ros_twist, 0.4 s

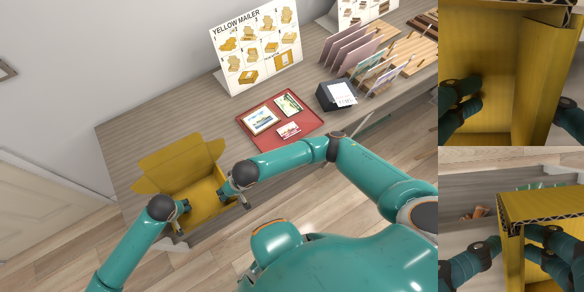R 370 -1 837, 17 16 -97, 1 99 17, 17, tips 0 -15 144, 12 19 146, -12 18 147. L 408 209 825, 18 7 -98, 0 100 7, 56, tips 0 37 145, 12 -36 147, -12 -36 146. Base. Camera 158 70 1609, 45 -15 -88, -48 -87 -11

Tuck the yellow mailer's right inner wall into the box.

right_twist: {linear: {x: 0.000, y: -0.007, z: 0.007}, angular: {x: 0.56, y: 0.04, z: 0.01}}
right_gripper: {position: 0.001}
right_thumb: {thumb_x: 0.000, thumb_y: 0.010, thumb_z: -0.005}
right_index: {index_x: 0.000, index_y: -0.011, index_z: -0.003}
right_middle: {middle_x: 0.000, middle_y: -0.012, middle_z: -0.004}
left_twist: {linear: {x: 0.000, y: 0.000, z: 0.000}, angular: {x: 0.00, y: 0.00, z: 0.00}}
left_gripper: {position: 0.066}
left_thumb: {thumb_x: 0.000, thumb_y: 0.000, thumb_z: 0.000}
left_index: {index_x: 0.000, index_y: 0.000, index_z: 0.000}
left_middle: {middle_x: 0.000, middle_y: 0.000, middle_z: 0.000}
cmd_vel: {linear: {x: 0.000, y: 0.000}, angular: {z: 0.000}}
